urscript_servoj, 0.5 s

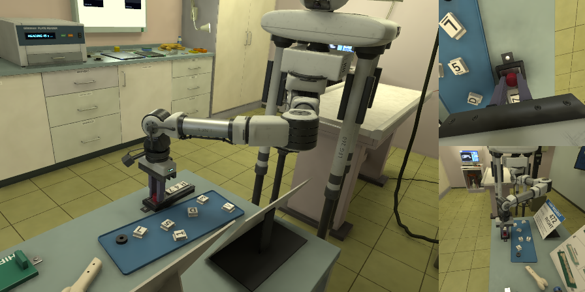R joints -21 95 95 95 86 84 115, 720 -243 34, 1 -1 -100, -16 -99 1, 22. Torso joints 640. Camera 1306 279 552, -80 -44 -41, -52 85 8
servoj([-0.3629, 1.6521, 1.6572, 1.6658, 1.5016, 1.4630, 2.0038])
rq_move(205)
set_torso([0.640])

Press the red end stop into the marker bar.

servoj([-0.3537, 1.6224, 1.6900, 1.6511, 1.5259, 1.4385, 2.0092])
rq_move(230)
set_torso([0.639])
